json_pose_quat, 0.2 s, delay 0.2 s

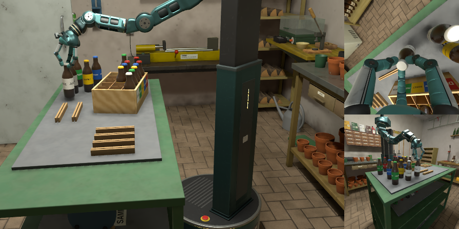R 510 543 1051, 9 27 -96, -30 -91 -29, 20, tips 0 -17 150, 16 9 151, -17 10 151. Base. Camera -983 1427 1422, 63 -69 -36, -74 -67 -1
{"arm": {"position": [0.510, 0.543, 1.051], "rotation": [0.144, -0.976, 0.159, -0.023], "gripper": 0.020, "thumb": [0.000, -0.017, 0.150], "index": [0.016, 0.009, 0.151], "middle": [-0.017, 0.010, 0.151]}, "base": [0.000, 0.000, 0.000]}

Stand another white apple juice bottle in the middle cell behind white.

{"arm": {"position": [0.464, 0.536, 1.132], "rotation": [0.146, -0.984, 0.101, -0.015], "gripper": 0.005, "thumb": [0.000, 0.007, 0.136], "index": [-0.016, -0.010, 0.126], "middle": [0.016, -0.008, 0.127]}}
